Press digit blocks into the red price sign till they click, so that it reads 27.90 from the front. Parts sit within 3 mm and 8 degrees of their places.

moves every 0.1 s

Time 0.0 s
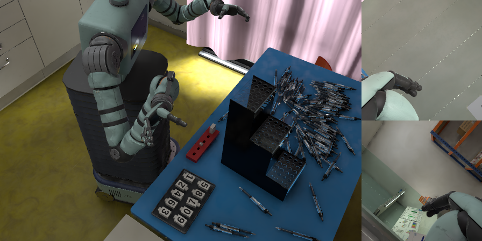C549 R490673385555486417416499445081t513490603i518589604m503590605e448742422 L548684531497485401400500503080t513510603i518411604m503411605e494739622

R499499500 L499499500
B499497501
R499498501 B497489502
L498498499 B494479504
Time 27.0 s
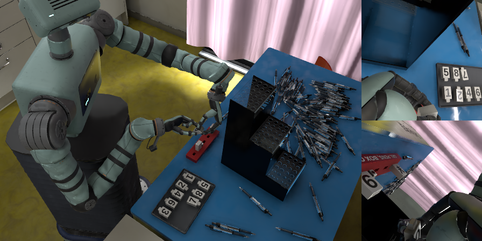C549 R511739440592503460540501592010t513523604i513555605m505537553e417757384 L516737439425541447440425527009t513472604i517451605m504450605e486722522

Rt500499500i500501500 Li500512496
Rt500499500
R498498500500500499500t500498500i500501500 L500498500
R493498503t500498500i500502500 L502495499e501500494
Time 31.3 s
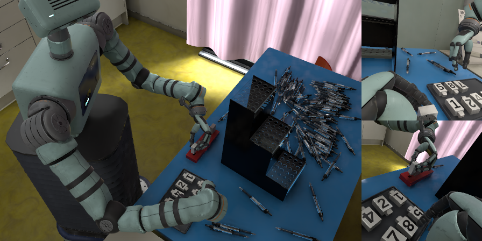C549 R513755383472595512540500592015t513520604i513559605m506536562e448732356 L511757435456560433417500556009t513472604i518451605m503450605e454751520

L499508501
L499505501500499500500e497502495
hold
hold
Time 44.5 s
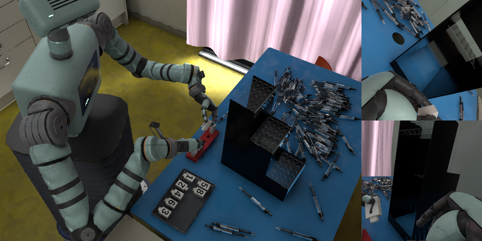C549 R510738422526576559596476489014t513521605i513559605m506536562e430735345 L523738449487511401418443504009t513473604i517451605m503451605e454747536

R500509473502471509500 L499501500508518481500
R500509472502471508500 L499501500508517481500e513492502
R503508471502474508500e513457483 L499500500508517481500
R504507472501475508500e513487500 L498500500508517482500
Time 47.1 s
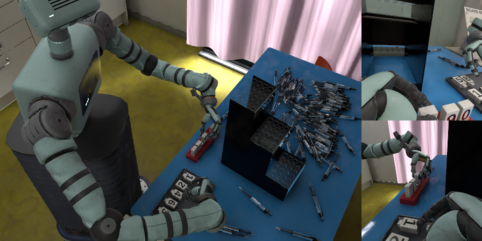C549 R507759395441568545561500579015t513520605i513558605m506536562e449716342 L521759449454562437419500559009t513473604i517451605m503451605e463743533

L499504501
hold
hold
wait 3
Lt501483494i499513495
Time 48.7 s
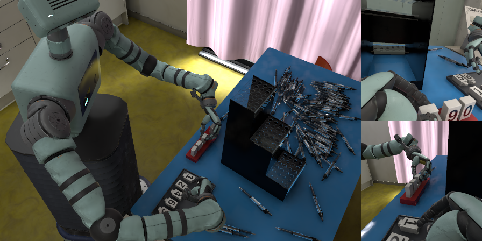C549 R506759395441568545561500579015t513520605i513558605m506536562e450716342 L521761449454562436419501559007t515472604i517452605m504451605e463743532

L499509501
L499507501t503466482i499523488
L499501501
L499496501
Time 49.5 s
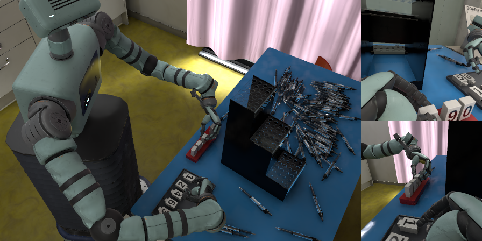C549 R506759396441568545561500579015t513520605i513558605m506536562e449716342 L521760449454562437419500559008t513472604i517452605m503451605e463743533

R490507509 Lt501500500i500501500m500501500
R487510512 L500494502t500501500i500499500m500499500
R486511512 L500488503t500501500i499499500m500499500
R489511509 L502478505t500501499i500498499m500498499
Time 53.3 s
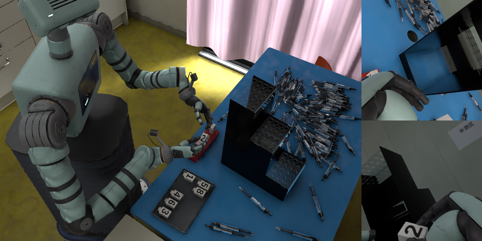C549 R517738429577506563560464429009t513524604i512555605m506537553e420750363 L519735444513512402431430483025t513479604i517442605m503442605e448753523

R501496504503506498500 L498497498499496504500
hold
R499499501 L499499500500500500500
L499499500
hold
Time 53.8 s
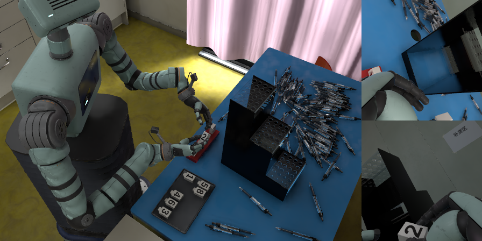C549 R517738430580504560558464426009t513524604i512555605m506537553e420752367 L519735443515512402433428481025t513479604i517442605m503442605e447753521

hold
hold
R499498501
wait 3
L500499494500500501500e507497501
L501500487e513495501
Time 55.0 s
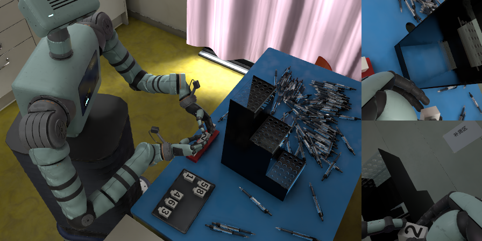C549 R517738429580504560558464426009t513524604i512555605m506537553e420752367 L520736434515513402435427480022t513478604i518443605m503443605e453751518

L499500496t500497500i500503500m500505500
L499499499t500497500i500503500
Lt499499501i500502501m500504500
Lt499498501i500503501m500505500
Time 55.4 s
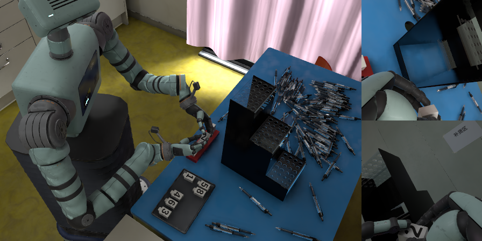C549 R517738430580504560558464426009t513524604i512555605m506537553e420752367 L520736434516513402435427480014t513475604i518447605m503449605e454751518

Lt500497500i500504500m500505500
Lt500497500i500506500m500501500
Lt500500499i500506500m500499500
Lt500496499i500502499m500503499
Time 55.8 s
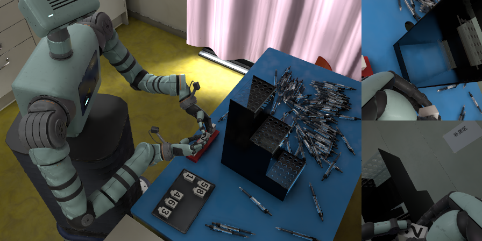C549 R517738430580504560558464426009t513524604i512555605m506537553e420752367 L520736434516513402435427480012t513475605i518451606m503449606e454751518

Rt500512496i502487496 Lt501489497i500505497m500506498
Rt500504499i501496499 L499498500t502482494i499509495m500507497
Rt500499500i500501500 Lt502481493i499510496
Rt500499500i500501500 Lt502482494
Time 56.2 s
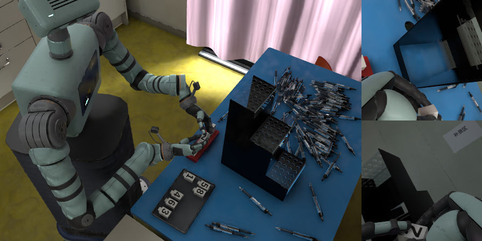C549 R517738430580504560558464426012t513523604i513557605m506537553e420752367 L520736434516513402435427480009t513472604i517451605m503451605e454751518

R498498500t500498500i500501500 L500498501m501507497
R494498497t500498500i500502500 L501496503i500511496
R489498492t500495500i500505500m500500501 L503493507501501500500
R484498488498497501500t500495500i500505500m500499505 L505492511502504497500
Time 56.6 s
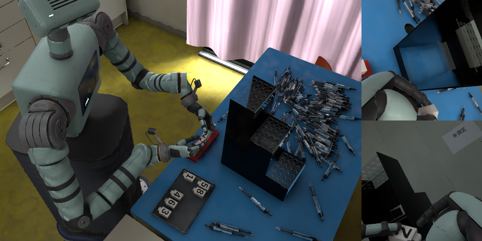C549 R514738427579505561558464427017t513519604i512561605m506537553e418752365 L522735436514514402434428480009t513472604i518451605m503451605e455750519

R482497486496492502500i500502500m500499506 L507493513503507493500
R487497488494486503500m500499506 L506497514504512489500
R493497492491481504500m499500505 L504501513505517486500
R498497495489478505500t499500500 L503503513506519484500
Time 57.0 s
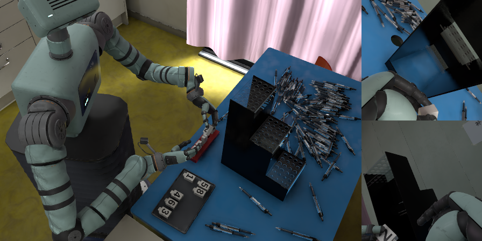C549 R509737423562517576575461447019t513517604i512562605m505536561e417741348 L524735441496520402419442491009t513472604i518451605m503451605e459746529

R500497497488476506500 L503504513507520483500
R500496498488475506500 L502504512507520483500
R500496498488475506500 L502504512507520483500
R500496498488475506500 L502504512507520482500
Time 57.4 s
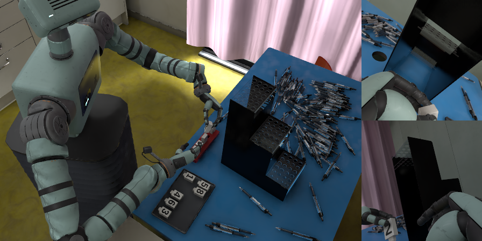C549 R508737422528536589592462486019t512517604i513562605m505536562e427721333 L524738447474534410407465513009t513472604i518451605m503451605e464740539

R500496498488475506500 L501504511507520482500
R500496499488475506500 L501504511507520483500e509491505
R501497499488475506500 L501504511507520483500
R501497499488475506500 L501504510507520483500
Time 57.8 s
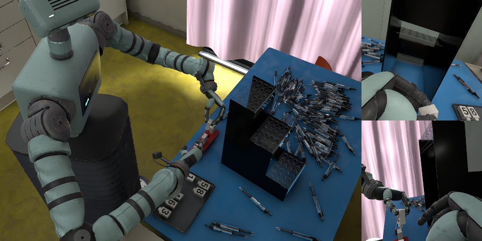C549 R507737422491553585592472527019t512517604i513562605m505536562e435710330 L525741452460552424409487539009t513472604i518451605m503451605e467735543

R501496500487475506500 L501504510507519483500
R501497501487475506500 L500508508505515487500
R500497501488475506500e534484516 L499511506503511491500
R499497501488476505500 L499511504502506495500
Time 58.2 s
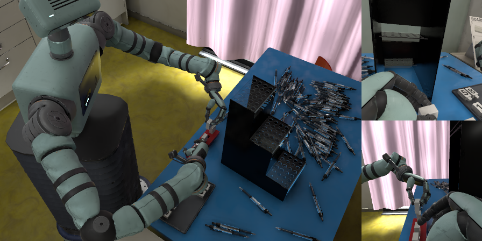C549 R506737421457564564576488563019t512517604i513562605m505536562e448703334 L525746455456564437418500557009t513472604i518451605m503451605e470733542

R499497502489478505500 L499508502502502498500
R499498502491483504500e523499518 L499504500
R500498501494489502500
R499498500497495501500
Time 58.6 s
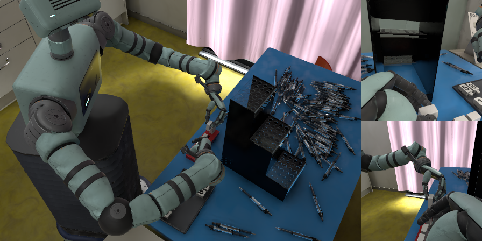C549 R506737421441567545561500579019t512517604i513562605m505536562e458701341 L525748455456565438418500558009t513472604i518451605m503451605e470734542

hold
hold
hold
L498505501499501498500
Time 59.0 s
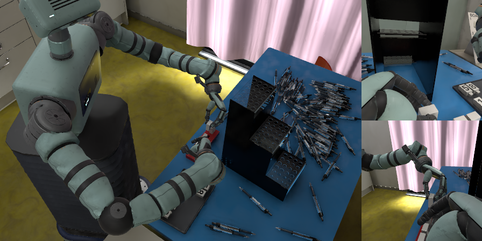C549 R506737421441567545561500580019t512517604i513562605m505536562e458700342 L525748455456565438419500558009t513472604i518451605m503451605e470734542

L498511501498501497500
L499515500498501498500t500483494
L499518500
L499516500500500499500
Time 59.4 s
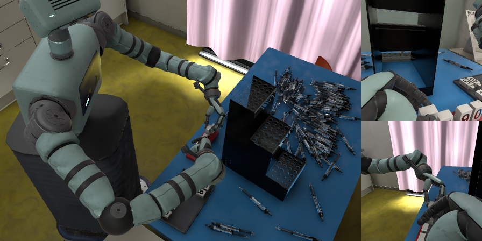C549 R506737421441567545561500580019t512517604i513562605m505536562e458700342 L525756455457565437419503559009t513472604i518451605m503451605e467737540

L498512500
L499508501
L499505501
L499502500
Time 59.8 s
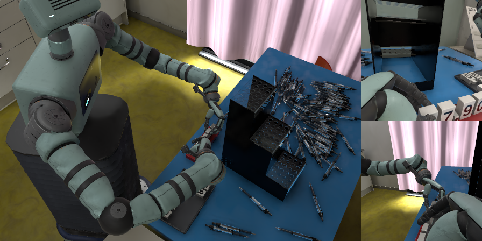C549 R506737421441567545561500579019t512517604i513562605m505536562e458700342 L525760455457565437419504559009t513472604i518451605m503451605e465739539

hold
hold
L499500500t502480492i499513495m501509496
L499501500t503470485i499520491m501512494
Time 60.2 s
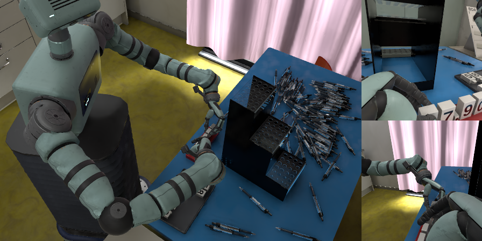C549 R506737421441567545561500579019t512517604i513562605m505536562e458700342 L525760455457565437419504559008t513472604i518451605m504451605e465739539

L499503500t504468482i499521489m500513493
L499505501t503467482i499522489m500514493
L499508501t503468483
L499509501
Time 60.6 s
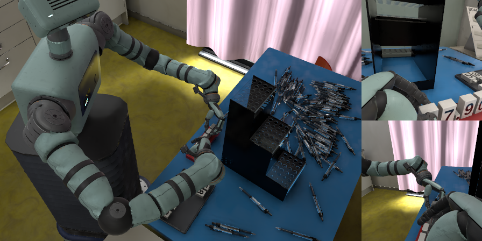C549 R506737421441567545561500579019t512517604i513562605m505536562e458700342 L525761455458565437419505559007t515471604i519451605m504451605e465739538

L498508500
L498507500
L498501500t502467482m500513494
L498496500
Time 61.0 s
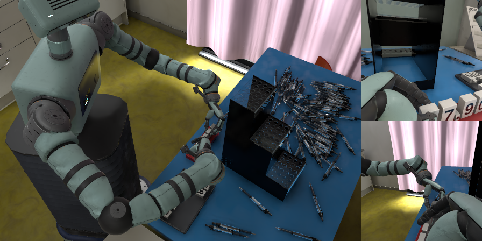C549 R506737421441567545561500580019t512517604i513562605m505536562e458700342 L525761456457565437419504559007t515471604i519451605m506451605e465739538

L498496500
hold
hold
hold
Lt502474489i498517493m498511495
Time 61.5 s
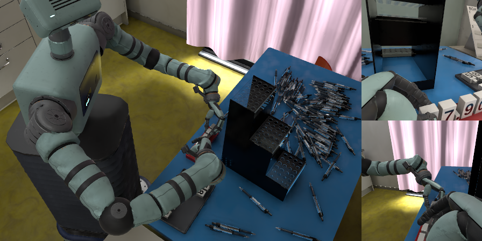C549 R506737421441567545561500579019t512517604i513562605m505536562e458700341 L525760456457565437419504559007t515471604i519451605m506451605e465739539

Lt501491497i499506498m499504499
L499495500t500501500i500499500m501500500
L499490501t500501500m501499500
L500482503t500501500i500498500m501498500
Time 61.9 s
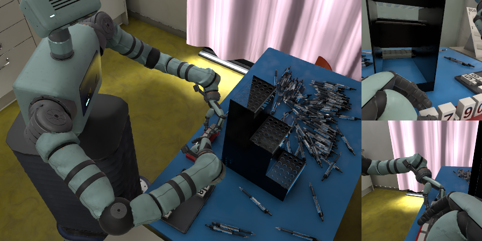C549 R506737421441567545561500579019t512517604i513562605m505536562e458700341 L525758456457565437419504559012t514474604i519450605m506449606e466739539

L501477506t501501499m501498499
L500474510t500505500i500494500m500495499e504492507
L496473513t499510500i500489500m499489500
L489477516t499514500i499485500m498485500
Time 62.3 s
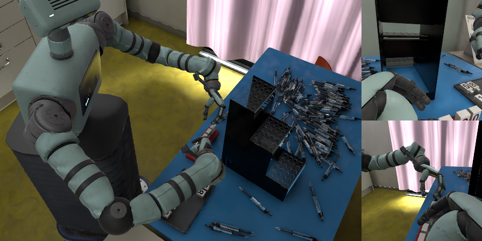C549 R506737421441567545561500580019t512517604i513562605m505536562e458700342 L524747461458565437419504559026t514480604i519441605m506441606e467735544

L484482518m498488500
L484487515t499507500
L488492510m499498500
L494496505
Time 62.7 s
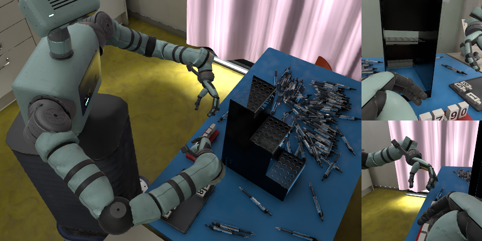C549 R506737421441567545561500579019t512517604i513562605m505536562e458700342 L519742466458565437419504559044t513489604i518432605m504432605e463733552

hold
hold
R499499500
hold
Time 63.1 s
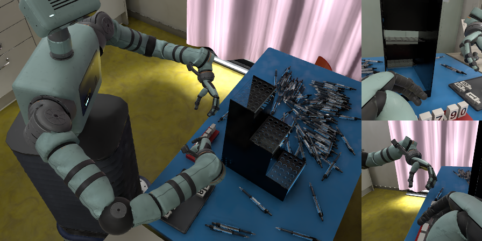C549 R506737421441567545561500579019t512517604i513562605m505536562e458700342 L519742466457565437419504559045t513490604i518432605m504432605e463733552

hold
hold
hold
hold
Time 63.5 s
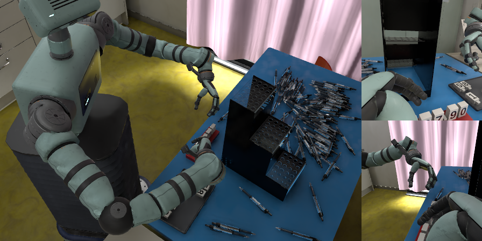C549 R506737421441567545561500579019t512517604i513562605m505536562e458700342 L519742466457565437419504559045t513490604i518432605m504432605e463733552

hold
hold
hold
hold
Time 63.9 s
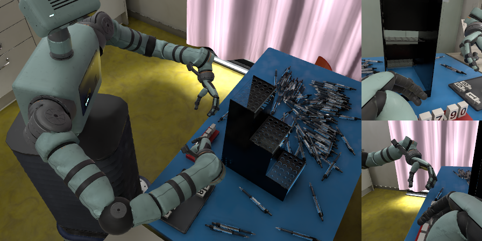C549 R506737421441567545561500579019t512517604i513562605m505536562e458700342 L519742466457565437419504559045t513490604i518432605m504432605e463733552

done
